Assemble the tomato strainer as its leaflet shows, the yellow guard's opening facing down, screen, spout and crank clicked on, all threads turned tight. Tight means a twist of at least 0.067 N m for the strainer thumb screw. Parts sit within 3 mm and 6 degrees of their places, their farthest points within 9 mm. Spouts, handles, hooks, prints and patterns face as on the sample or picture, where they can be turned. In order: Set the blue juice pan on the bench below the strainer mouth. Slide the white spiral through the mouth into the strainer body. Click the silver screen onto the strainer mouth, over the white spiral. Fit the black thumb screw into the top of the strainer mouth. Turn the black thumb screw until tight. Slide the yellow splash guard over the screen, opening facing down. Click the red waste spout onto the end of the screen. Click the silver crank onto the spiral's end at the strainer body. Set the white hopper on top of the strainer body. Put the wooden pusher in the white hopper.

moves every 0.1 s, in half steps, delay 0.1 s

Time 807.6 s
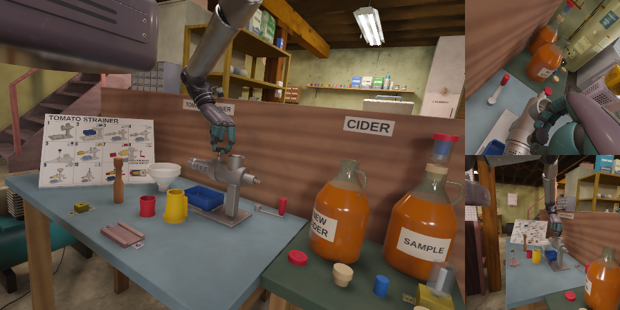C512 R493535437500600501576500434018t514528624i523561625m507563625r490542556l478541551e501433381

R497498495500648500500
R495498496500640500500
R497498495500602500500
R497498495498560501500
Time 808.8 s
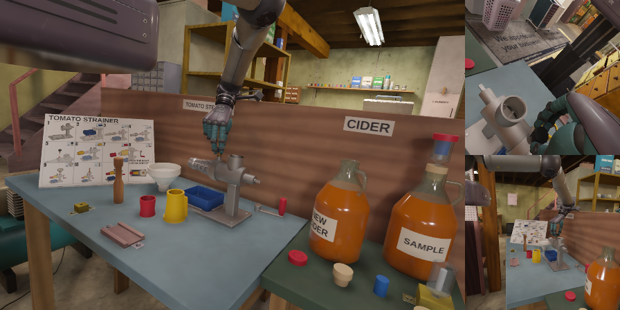C512 R493535437501600500465500406018t515529624i524562625m507563625r490542556l478541551e504447380

R498498497500646500500e546546443
R499498498501648502500t501514496i499494499m499493498r500501499
R499498498501648502500
R500498500501648502500i499494498r500501500
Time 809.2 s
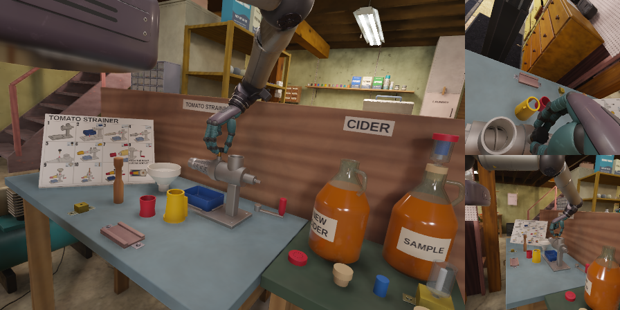C512 R493535437501600500410501457019t515529624i524562626m506563626r490543556l478541551e514450368

R500498500501648502500
R500498500501648502500t501515496m500493497
R500496500501648502500t501516495i499493498
R500496500503646501500i499492498m500492497
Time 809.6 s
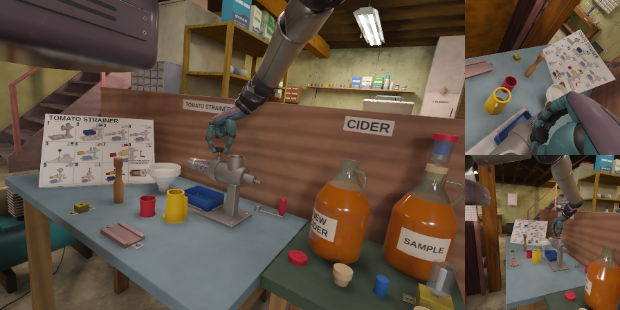C512 R493535437501600499406501534018t516530624i524563625m506563626r490543556l478542551e524448349

R500496500503630501500t501516495
R497498499503606501500
R497498499503570501500
hold
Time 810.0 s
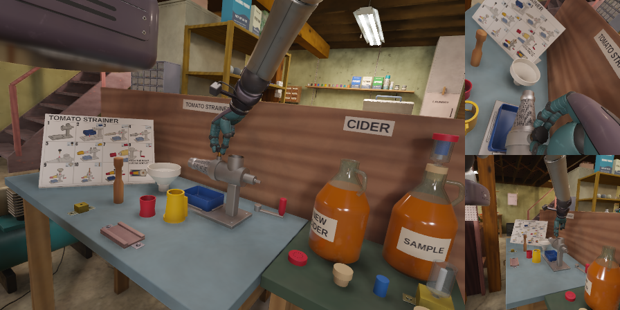C512 R492535437500600499448501585018t516530624i524562625m507563626r490543556l478542551e525431342

hold
hold
hold
R499498498
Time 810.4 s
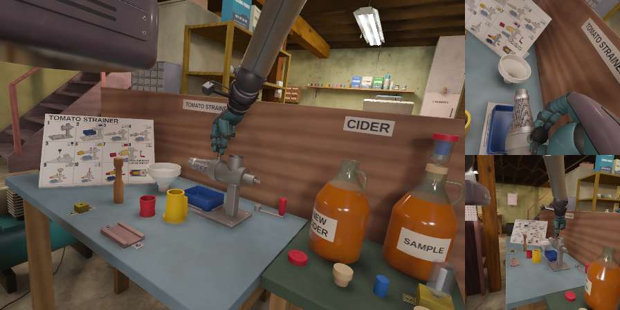C512 R493535437499600499457500590018t516529624i524562625m507563626r490543556l478542551e522423345

Rt500512497i499494498m499494498
Rt500504499i499498499m500498499
Rt500499500i500501500m500501500
Rt500497500i500503500m500503500
Rt500495500i500505500m500505500
Rt499494500i499507500m500506500r500498503l500499503
Rt499497500i499505500m500504500r500497504
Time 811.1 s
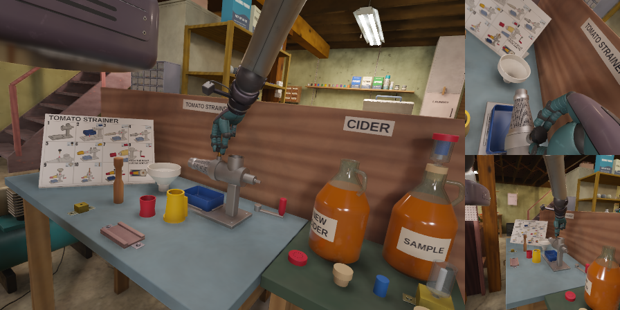C512 R493534437499600500457500590025t516526625i524566625m506567626r490543556l478542551e522423345

Rt499500500i500502500r500498506l501498506
R496500498500496500500l500499503
R496500498500476500500m500499500
R497500499500450500500r500500502l500500502
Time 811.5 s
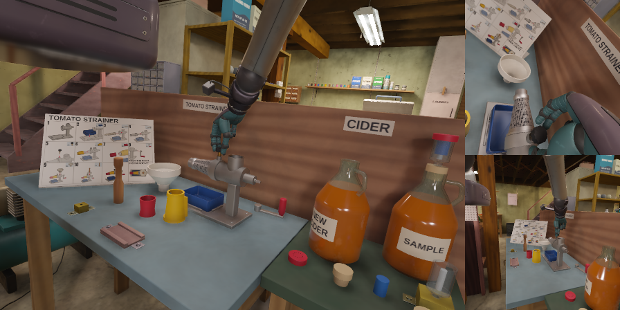C512 R493534437499600499457500590032t515524625i524570626m507571626r490540562l478539556e522423345

R499500498502414499500r500500502e524652496
R501498497502384499500r500500502
R499498496501364502500r500500502l501500502
R498498497501356502500
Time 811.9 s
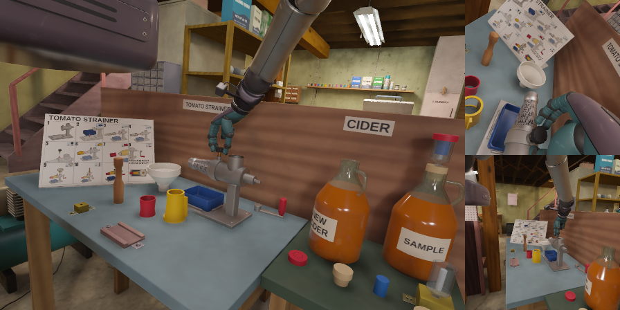C512 R493535437501600499428501569031t515524625i524570626m507570626r490540564l478539558e526439341

R495500496499352503500
R494500494499352503500
R494498494498350501500
R494496494498350501500
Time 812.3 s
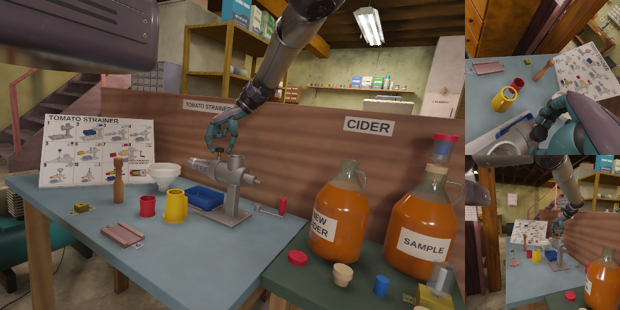C512 R493535437501600500400501499031t515524625i524570626m507570626r490540566l479539559e522450355

R494496494498350501500
R495498496497352499500
R495496496499352498500
R496496498499350498500
